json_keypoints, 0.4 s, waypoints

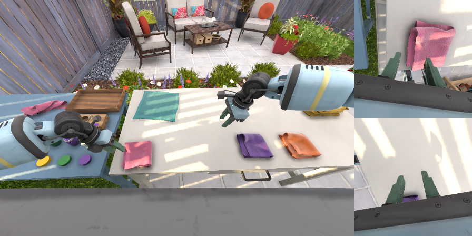R 501 -219 913, 4 21 -98, 100 1 4, 36. L 385 266 856, 0 -35 -94, -1 -94 35, 50. Base. Head 0 52. Camera 162 0 1360, 62 0 -78, 0 -100 0
{"right": {"points": [496.4, -243.9, 1030.4, 472.8, -219.1, 912.0, 529.0, -218.4, 914.4]}, "left": {"points": [384.5, 308.0, 968.3, 384.5, 233.5, 867.9, 385.4, 299.3, 843.6]}, "base": [0.0, 0.0, 0.000], "head": [-0.001, 0.899]}

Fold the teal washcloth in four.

{"right": {"points": [497.0, -243.3, 1031.1, 473.4, -218.5, 912.7, 529.6, -217.8, 915.0]}, "left": {"points": [385.2, 306.0, 983.7, 384.5, 235.1, 880.7, 385.3, 301.7, 858.8]}, "base": [-0.4, 0.0, 0.000], "head": [0.001, 0.898]}
